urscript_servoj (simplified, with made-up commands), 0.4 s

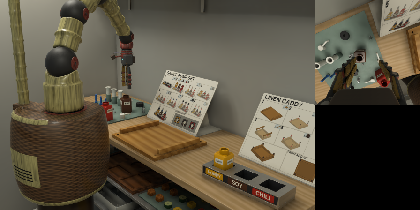R joints -18 33 24 72 -1 51 54, 682 206 186, -1 -2 -100, -59 -81 2, 76. Torso joints 342. Base. Camera -926 -1148 664, 78 56 -28, 58 -82 0
servoj([-0.3085, 0.5831, 0.4112, 1.2595, -0.0137, 0.8955, 0.9497])
rq_move(108)
set_torso([0.342])
set_base([0.000, 0.000, 0.0000])

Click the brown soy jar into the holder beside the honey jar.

servoj([-0.3402, 0.6739, 0.4007, 1.1811, 0.0023, 0.8822, 0.9950])
set_base([0.000, 0.000, 0.0002])
